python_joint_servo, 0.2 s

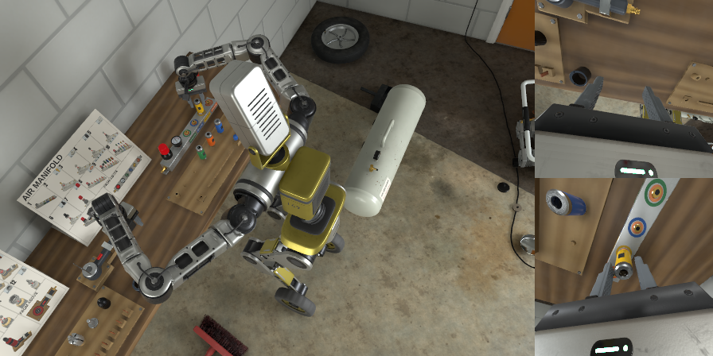R joints 104 37 -105 77 -77 86 89, 530 -223 901, 0 0 -100, 77 64 0, 38. L joints 122 73 -110 104 102 -98 30, 399 375 958, 0 0 -100, 0 -100 0, 70. Torso joints 315. Base. Camera -395 591 2234, 32 -40 -86, -88 -46 -12
right.servo_j([1.819, 0.646, -1.839, 1.348, -1.347, 1.505, 1.549])
right.gripper.move(0.038)
left.servo_j([2.133, 1.270, -1.918, 1.811, 1.772, -1.718, 0.527])
left.gripper.move(0.070)
torso.move(0.315)
base.move(0.000, 0.000, 0.000)

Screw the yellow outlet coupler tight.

right.servo_j([1.798, 0.649, -1.803, 1.347, -1.371, 1.525, 1.083])
